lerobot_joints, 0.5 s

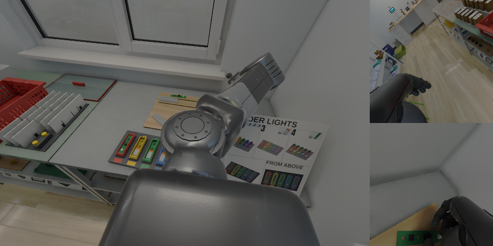R joints 87 123 -139 51 -96 47 -83, -240 -817 24, 0 0 -100, -89 -45 0, 11, tips 18 29 106, 18 65 108, 6 43 74, -10 40 66, -22 39 59. L joints 113 25 -57 78 69 -111 45, 516 139 525, 0 0 -100, -100 0 0, 96, tips 15 12 123, 21 -106 124, 4 -106 125, -13 -107 122, -28 -104 102. Torso joints 292. Base. Head -81 47. Camera 21 -82 602, 7 -67 -74, -99 -15 4
{"right_j1.pos": 87.1, "right_j2.pos": 123.3, "right_j3.pos": -139.2, "right_j4.pos": 51.4, "right_j5.pos": -95.6, "right_j6.pos": 47.3, "right_j7.pos": -83.0, "right_grip.pos": 11, "right_thumb_x.pos": 17.6, "right_thumb_y.pos": 28.5, "right_thumb_z.pos": 106.1, "right_index_x.pos": 17.9, "right_index_y.pos": 65.2, "right_index_z.pos": 107.8, "right_middle_x.pos": 6.4, "right_middle_y.pos": 43.1, "right_middle_z.pos": 74.4, "right_ring_x.pos": -9.6, "right_ring_y.pos": 39.9, "right_ring_z.pos": 65.8, "right_little_x.pos": -21.7, "right_little_y.pos": 39.1, "right_little_z.pos": 59.2, "left_j1.pos": 112.8, "left_j2.pos": 24.7, "left_j3.pos": -56.8, "left_j4.pos": 78.1, "left_j5.pos": 68.6, "left_j6.pos": -111.3, "left_j7.pos": 44.9, "left_grip.pos": 100, "left_thumb_x.pos": 15.1, "left_thumb_y.pos": 12.0, "left_thumb_z.pos": 123.1, "left_index_x.pos": 21.1, "left_index_y.pos": -105.7, "left_index_z.pos": 124.2, "left_middle_x.pos": 4.0, "left_middle_y.pos": -106.2, "left_middle_z.pos": 125.3, "left_ring_x.pos": -12.5, "left_ring_y.pos": -106.9, "left_ring_z.pos": 121.5, "left_little_x.pos": -28.1, "left_little_y.pos": -104.4, "left_little_z.pos": 102.2, "t1.pos": 292.0, "forward.pos": 0.0, "left.pos": 0.0, "turn_left.pos": 0.0, "pan.pos": -81.3, "tilt.pos": 46.9}

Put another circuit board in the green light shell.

{"right_j1.pos": 93.0, "right_j2.pos": 124.9, "right_j3.pos": -138.5, "right_j4.pos": 50.0, "right_j5.pos": -101.3, "right_j6.pos": 49.5, "right_j7.pos": -83.4, "right_grip.pos": 11, "right_thumb_x.pos": 17.5, "right_thumb_y.pos": 28.3, "right_thumb_z.pos": 106.1, "right_index_x.pos": 18.0, "right_index_y.pos": 65.2, "right_index_z.pos": 107.7, "right_middle_x.pos": 6.3, "right_middle_y.pos": 43.2, "right_middle_z.pos": 73.9, "right_ring_x.pos": -9.6, "right_ring_y.pos": 40.0, "right_ring_z.pos": 65.8, "right_little_x.pos": -21.5, "right_little_y.pos": 39.1, "right_little_z.pos": 59.2, "left_j1.pos": 113.2, "left_j2.pos": 24.5, "left_j3.pos": -56.7, "left_j4.pos": 77.7, "left_j5.pos": 68.6, "left_j6.pos": -111.4, "left_j7.pos": 44.7, "left_grip.pos": 100, "left_thumb_x.pos": 15.1, "left_thumb_y.pos": 12.0, "left_thumb_z.pos": 123.1, "left_index_x.pos": 21.1, "left_index_y.pos": -105.7, "left_index_z.pos": 124.2, "left_middle_x.pos": 4.0, "left_middle_y.pos": -106.2, "left_middle_z.pos": 125.3, "left_ring_x.pos": -12.5, "left_ring_y.pos": -106.9, "left_ring_z.pos": 121.5, "left_little_x.pos": -28.1, "left_little_y.pos": -104.4, "left_little_z.pos": 102.2, "t1.pos": 289.5, "forward.pos": 0.1, "left.pos": 0.1, "turn_left.pos": 0.0, "pan.pos": -81.3, "tilt.pos": 46.9}
